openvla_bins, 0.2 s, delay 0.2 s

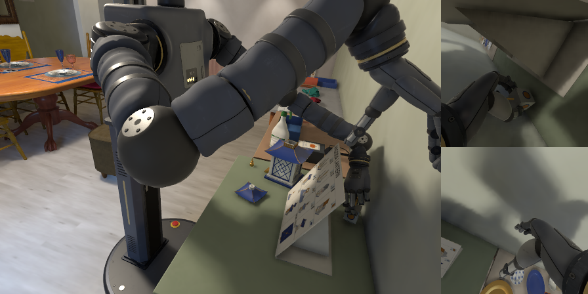R 264 2 401, -6 88 47, 91 24 -33, 96, tips 15 -12 123, 21 106 124, 4 106 125, -13 107 122, -28 104 102. L 442 201 865, 23 94 24, 61 -33 72, 35, tips 15 -22 124, 24 -72 125, 6 -72 125, -10 -40 60, -21 -39 54. Base. Camera 607, 6 -88 -47

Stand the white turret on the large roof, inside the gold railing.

128 128 128 128 128 128 255 128 128 128 128 128 128 128 128 128 128 128 128 128 128 128 127 104 118 128 128 128 52 128 128 128 128 128 128 128 128 128 128 127 127 128 128 128 128 128 128
